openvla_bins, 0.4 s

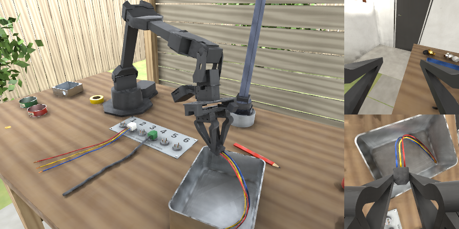R 99 69 526, 8 99 12, -71 14 -69, 25. L 694 92 348, -34 67 -66, -94 -19 29, 66. Camera 1273, -1 -89 -46

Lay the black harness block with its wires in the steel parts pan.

137 173 135 134 81 127 56 128 128 128 128 128 128 255
